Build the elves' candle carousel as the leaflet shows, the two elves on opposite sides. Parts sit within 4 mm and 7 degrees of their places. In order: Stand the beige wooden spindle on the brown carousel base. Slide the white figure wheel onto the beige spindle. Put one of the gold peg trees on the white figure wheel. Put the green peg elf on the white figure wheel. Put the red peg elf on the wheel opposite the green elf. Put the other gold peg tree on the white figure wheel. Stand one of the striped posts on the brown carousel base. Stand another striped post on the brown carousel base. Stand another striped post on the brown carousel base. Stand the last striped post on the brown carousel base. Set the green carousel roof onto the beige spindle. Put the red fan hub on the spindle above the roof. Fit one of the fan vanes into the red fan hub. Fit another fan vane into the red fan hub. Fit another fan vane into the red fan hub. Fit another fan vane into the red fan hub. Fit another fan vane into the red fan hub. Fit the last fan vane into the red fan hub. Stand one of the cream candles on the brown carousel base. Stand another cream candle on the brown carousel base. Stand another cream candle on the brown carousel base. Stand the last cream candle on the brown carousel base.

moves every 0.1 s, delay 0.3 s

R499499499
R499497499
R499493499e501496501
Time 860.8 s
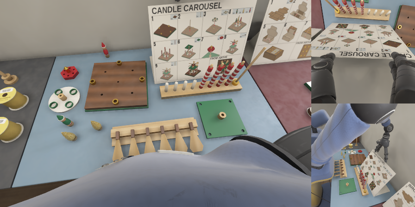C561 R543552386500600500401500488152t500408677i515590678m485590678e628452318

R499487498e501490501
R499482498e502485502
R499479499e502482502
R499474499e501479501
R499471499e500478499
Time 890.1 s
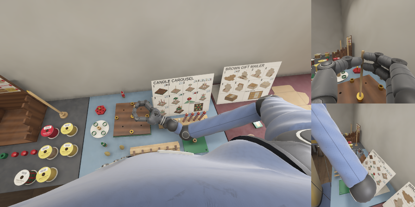C561 R466683344410483539539506592001t500486659i515510660m485510660e634637319

R488498501500500494500
R488499500499499494500
R489498500499499495500
R490499500500500495500
R493499500500500496500
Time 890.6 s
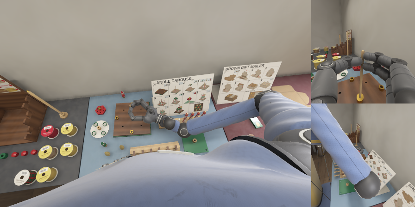C561 R460682345408494540540502592001t500486659i515510660m485510660e632635324

hold
R499499499
hold
hold
R499503499
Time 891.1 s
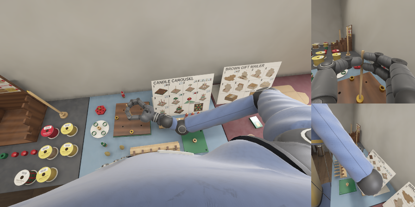C561 R456682345408501539539500592001t500486659i515510660m485509660e631633327

R499506499t500504498i500498500m500497498
R499505499
hold
hold
Rt500503499
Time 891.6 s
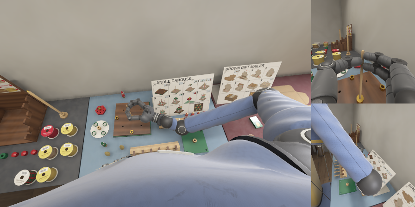C561 R456684345408501539539500592001t500486659i515510660m485510660e631634327

Rt500497504i500506506m500503503
Rt500473518i500530519m500530519
Rt500442523i500557522m500554524
Rt500433514i500565514m500567516
Rt500446501i500548502m500549503
Ri500527496m500528496
Rt500488496i500516495m500516495
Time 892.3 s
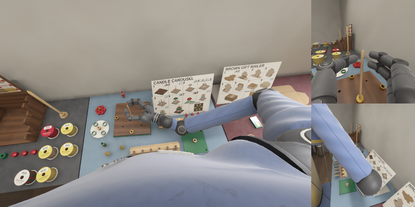C561 R456685345408501539539500592028t500474670i515525673m485523672e631634326

Rt500496498
hold
hold
hold
hold
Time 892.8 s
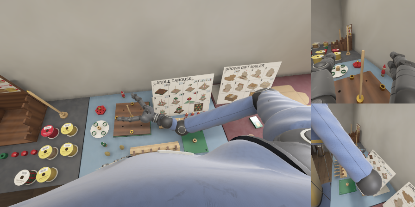C561 R456685345408501539539500592152t500409677i515589679m485588679e631634326

R507499495e507495499
R516499492e514492496
R519499491501500499500
R516498492503500497500
R510496494509499491500
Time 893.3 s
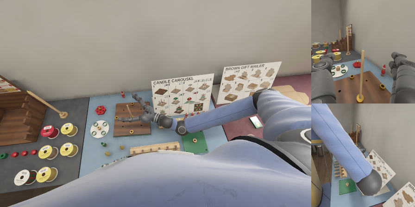C561 R458684344408501539539500592152t500408676i515591678m485590678e632634326

R504494497516498484500
R499492499520497480500e506476517
R497492500522496477500e503474521
R496491501523495475500e501473522
R496491500523493475500e499473522
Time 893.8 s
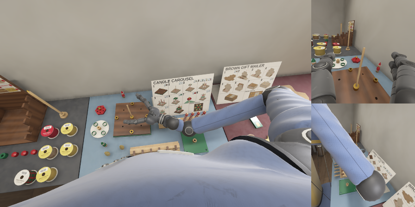C561 R465683342408508539537483591152t500408676i515591678m485590678e638627326

R496492500522491476500e497472523
R496493500522489476500e494471525
R496492500522488476500e491468528
R496493500520487476500
R495493500520485476500
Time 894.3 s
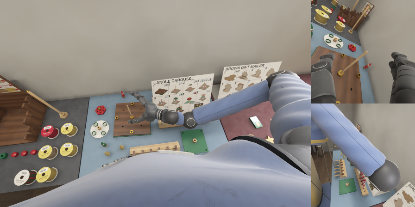C561 R464680342413532537508435576152t500408676i515591678m485590678e637615337

R495493500519484476500
R495493500518483477500e473453538
R494493500517481477500e465446541
R494494500516480478500e459441541
R495494500515479478500
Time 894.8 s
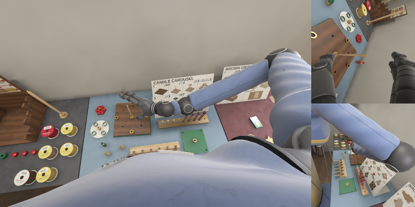C561 R463678342423555533459418540152t500408676i515591678m485590678e629598353

R495494500514477478500
R495494500513477478500e438432533
R495494500512476478500e433432527
R494494500511475479500e434436519
R494495500510474480500e437442513
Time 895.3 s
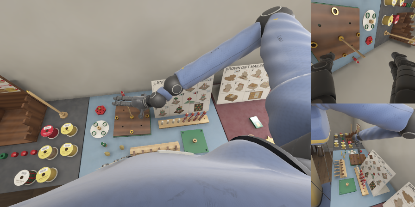C561 R461675343437573526423437492152t500408676i515591678m485590678e607569373

R495495499509473480500
R495494499507473480500
R494494499506472481500e446457499
R494495499504472482500e451462496
R494495500503471482500e454466494
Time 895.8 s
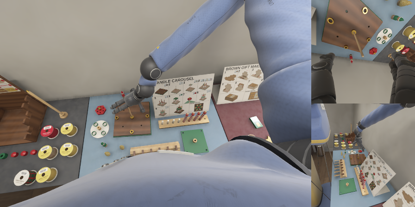C561 R460673343456588518423474442152t500408676i515591678m485590678e574538383

R493495500502470483500e457471493
R493494500501470484500e460474492
R493494500499470485500e460478490
R493495500498471486500e463481490
R493497500497476489500e470488492
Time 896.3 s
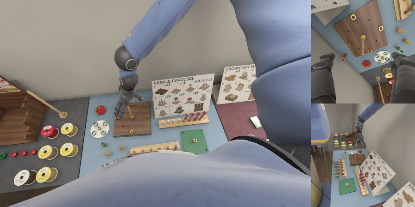C561 R459671344477597510457499410152t500408676i515591678m485590678e548518381

R495500500498483493500e478494494
R497501499499492496500
hold
R499499499500500500500
hold
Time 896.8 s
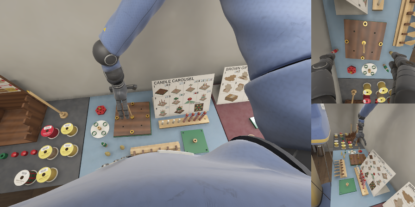C561 R457669345499600500510500400152t500408676i515591678m485590678e530509376

hold
hold
B496503503
B489509509
B481516515
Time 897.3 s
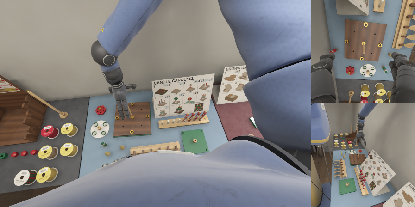C561 R457670345500600500512500401152t500408676i515591678m485590678e529509376

B474522520
R497498496 B467527526
B462532531
B457536535
B452538537
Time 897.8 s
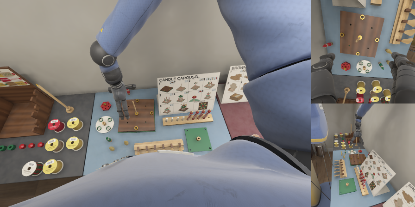C561 R455670344500600500512500401152t500408676i515591678m485590678e527509374

B448541540
B448542542
B448542542
B448542541
B449541539
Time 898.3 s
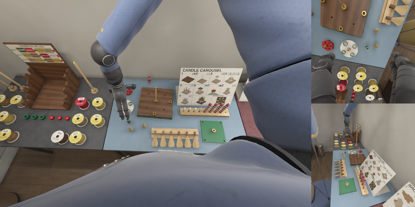C561 R456670344500600500512500401152t500408676i515591678m485590678e529509375

B453538537
B458534534
B464530529
B470525524
B476519519
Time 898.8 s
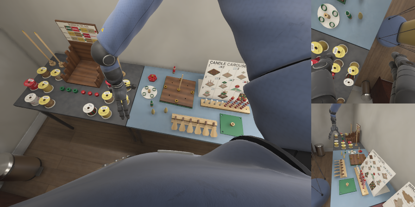C561 R457670345500600500512500401152t500408676i515591678m485590678e530509376

B484513513
B492507506
hold
hold
hold
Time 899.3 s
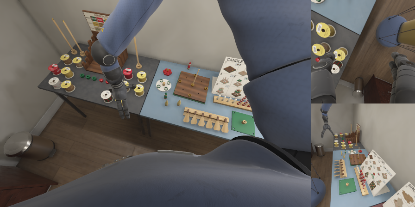C561 R457670346501600500512500401152t500408676i515591678m485590678e530509377

hold
hold
hold
hold
hold
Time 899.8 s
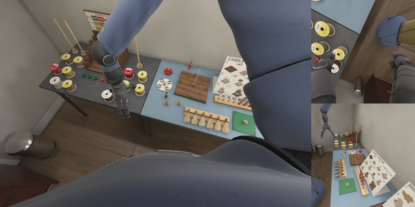C561 R457670345500600500512500401152t500408676i515591678m485590678e529509375

R500499500t500501500i500499500m500499500
R505497506501501501500t500510500i500490500m500491500
R512496514501503501500t500512500i500488500m500488500
R521502524501505502500t500511500i500488500m500489500
R528510533502507504500t500509500i500489500m500490500e541508508
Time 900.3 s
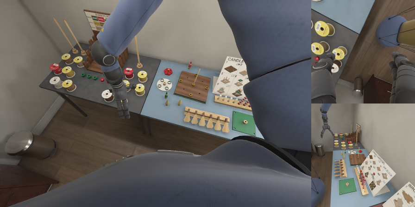C561 R457670345500600500512500401152t500408676i515591678m485590678e529509376

R532515537503508505500t500507500i500488500m500489500
R532517537503509506500t500506500i500489500m500490500
R532519536503511506500t500506500i500489500m500490500
R531518536504512506500t500507500i500489500m500490500e551519504
R531519536504512507500t500507500i500488500m500489500e553522502
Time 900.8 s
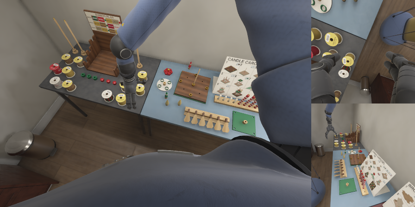C561 R469673360495600503501503400125t500424677i515572678m485573679e547511379

R531519536503512508500t500508500i500488500m500489500e556524499
R531520535503512508500t500508500i500488500m500489500e556526497
R531521535503512509500t500509500i500488500m500489500e554527495
R531520536502512509500t500509500i500488500m500489500
R531521535502512509500t500509500i500488500m500488500
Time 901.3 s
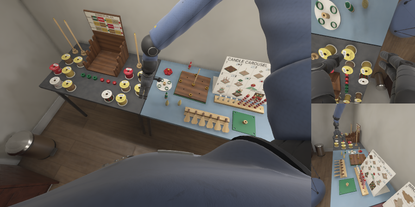C561 R486684380484598511479507403099t500434677i515555678m485557679e576522380

R530521534502511509500t500509500i500488500m500488500
R529521534502510508500t500510500i500488500m500488500e547534486
R528522533501510508500t500511500i500495500m500488500e554548481
R528523533500510508500t500512500i500494500m500494500e561561473
R530524534501509508500t500512500m500495500e554563470
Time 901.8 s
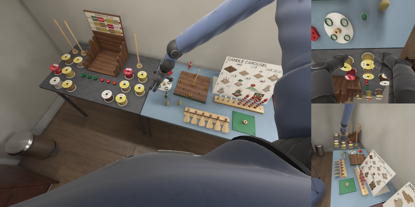C561 R502697399471594519457505410069t500447677i515538678m485541679e603537375

R529526532501507506500t500513500e540555473
R521522524501505505500t500502499i500497499m500496499
R511517514501503503500t500503500i500499500m500499500
R502510506501502502500t500503500
hold
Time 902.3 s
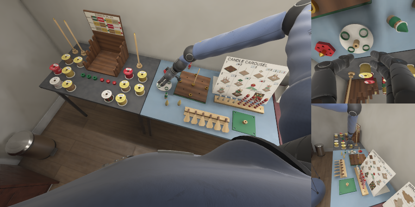C561 R518710418463590524442498418042t500464677i515529678m485530679e628564363

hold
R500498498
hold
hold
hold
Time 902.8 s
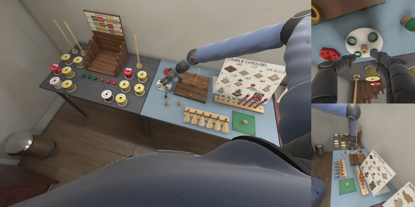C561 R521715423461588526440497420036t500469677i515528678m485529679e630570361

R498498499
hold
hold
hold
R499503499
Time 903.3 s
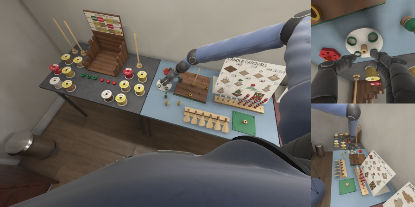C561 R521715423461588526440497420036t500470677i515528678m485529679e630570360

R498508499
R498513499500499500500
R499516500t500505500i500496500m500495500
R499514500t500504499i500497499m500497499
R499511499t500504500i500497500m500496500
Rt500504499i500497499m500497499
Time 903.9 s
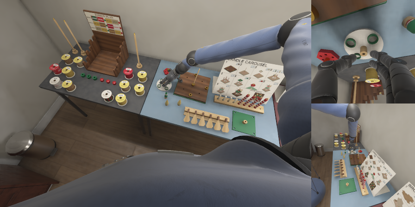C561 R521718422461588526440497420036t500470677i515528678m485529679e629572361

R500500499t500507498i500494499m500494498
Rt500509497i500493498m500493498e497499502
Rt500509497i500491498m500492498
Rt500507498i500493499m500494499
Rt500506498i500493499m500495499
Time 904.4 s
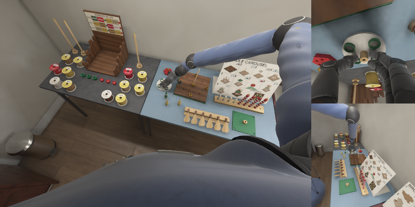C561 R521724423460588526440496420027t500475676i515525678m485524678e628576361

R500497499t500506498i500492498
R500492499t500507498i500492498m500495499
R499488499t500505499i500496499m500496499
R499486499t500503500i500498500m500497500
R499489499t500504499i500497499
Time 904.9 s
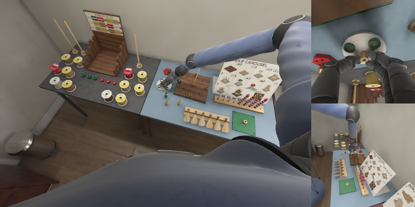C561 R521724423460588526440496420013t500482674i515519677m485518676e627575362

Rt500505498i500496499m500496499
R499497499t500506498i500495499m500494498
Rt500507497i500494498
hold
Rt500508497i500493498m500493498
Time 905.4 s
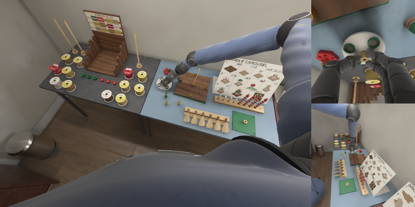C561 R521719423460588526440497420013t500482675i515518677m485518677e629572361

R499497499
R500488499
R501478499
R504465499499500499500e509479498
R509455498e516472494
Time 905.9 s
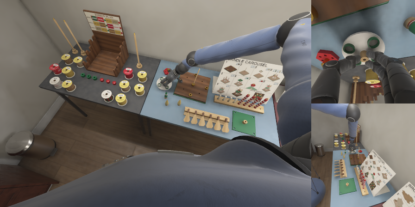C561 R521719423460588526440497420012t500483675i515518677m485517677e629572361

R515451498499500500500e521469490
R520452497498500500500
R524455497
R528458497498500499500
R532459497e527476479
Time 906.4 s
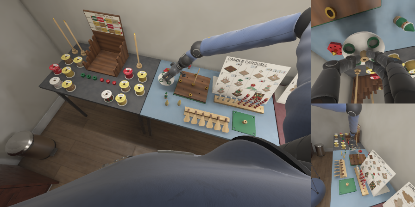C561 R525700422461588525440496420011t500483675i515517677m485517677e637560358

R534461497498501500500e526477477
R537465496e528481474
R540468496498500500500
R542470495498500499500
R542474495498500499500
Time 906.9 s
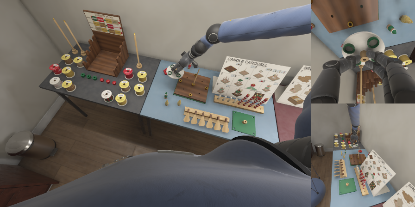C561 R541678421461589523439494421011t500483675i515517677m485517677e651546346

R544478496498500500500e524491471
R545482496e521493472
R543491496499500499500
R537500496499500499500
R523511497
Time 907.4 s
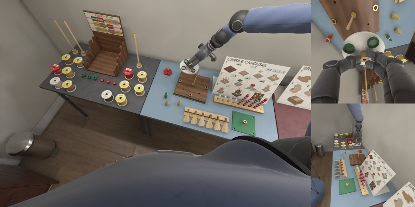C561 R564664419461590521439492421011t500483675i515517677m485517677e666539330

R511516498
R503510499
hold
hold
R499498498
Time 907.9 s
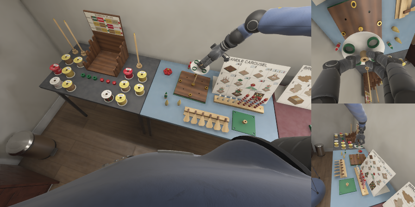C561 R580666418462590520439491421011t500483675i515517677m485517677e672541322

R499499499
R499501499
R499504499
R499505499
R499504499
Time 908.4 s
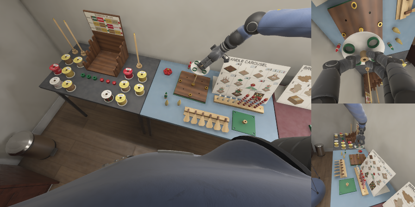C561 R581667417462590520439491421011t500483675i515517677m485517677e672541321

hold
hold
hold
R499500499499500499500
R499499499498501498500
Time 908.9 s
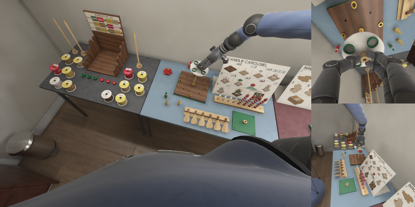C561 R581669418462590520439491421011t500483675i515518677m485516677e672542322

R498498500497501498500e495505507
R498497500497500497500
R499497499497500497500
R499497499497501497500
R499498499498501497500
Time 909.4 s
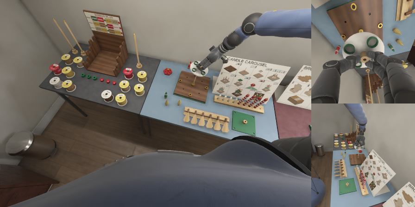C561 R581670418463591518438491422011t500483675i515518677m485516677e671542324

R499498499498500497500
R499497500497500498500
R498497500497500498500
R498497500498500497500
R499496499498501497500
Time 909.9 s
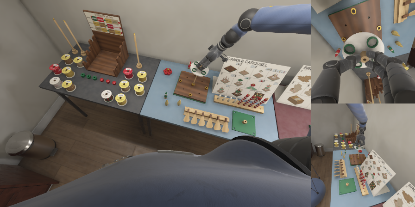C561 R581670418468594514437490423011t500483675i515518677m485516677e668541328

R499496499
hold
hold
hold
R499500498
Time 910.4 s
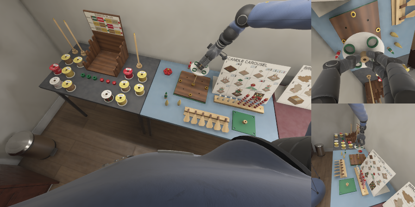C561 R581669418472596510436489424011t500483675i515518677m485516677e665539331

R500502498
hold
R499501499
hold
Rt500506498i500492497m500493497
hold
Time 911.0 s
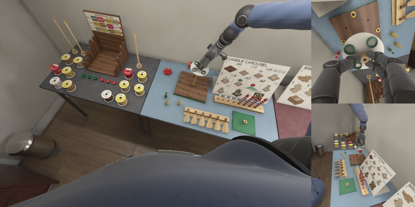C561 R581669418472596510436489424010t500484674i515518677m485516677e665540331

hold
hold
hold
hold
R500497499
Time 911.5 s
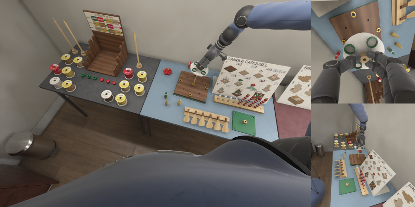C561 R581670418472596509436489424011t500483675i515517677m485516677e665540331

hold
hold
hold
R499507498
R498517498
R499523499
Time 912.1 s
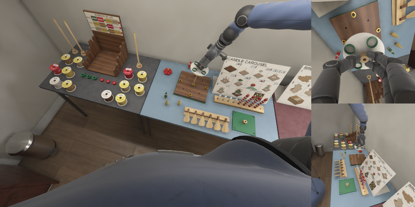C561 R581670418472596510436489424011t500483675i515517677m485515677e665540331

R500524499
R500526499t500505498i500494498m500496498
R499526498t500504499i500496499m500497499
R499525498
R499524499e493511508
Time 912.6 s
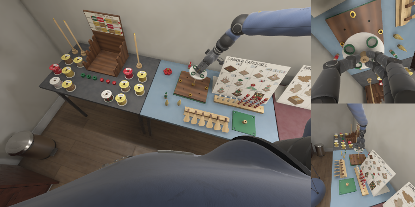C561 R581681418472596509436489424010t500483675i515517677m485515677e663544334

R498525498i500494498m500495498
R499525499i500495498m500496499
R499525499
R499525498
R499525498t500506498i500494498m500495498
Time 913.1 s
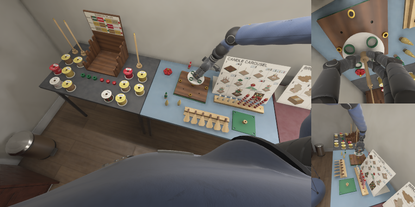C561 R581694418472596509436489424011t500483675i515517677m485516677e660551337

R499525498t500507498i500493498m500494498
R499522499m500494497e491513508
R499520498t500505498i500495498m500495498
R499510499t500502499i500498499m500498499
Rt500499500i500501500m500501500
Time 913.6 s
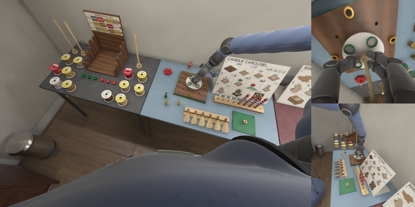C561 R581710418472596509436489424011t500483675i515517677m485516677e657559340

R500500498t500498500i500503500m500503500
Rt500497500i500504500m500504500
Rt500496500i500505500m500504500
Rt500494501i500505501m500506501
Rt500494501
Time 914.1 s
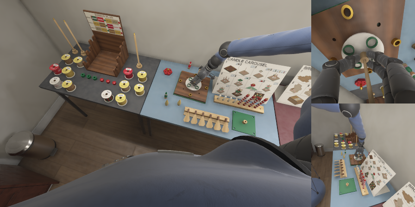C561 R581715418472596509436489424015t500481676i515519677m485518677e655561342

Rt500494501
Rt500495501
Rt500496501i500501500m500501500
Rt500497501
hold
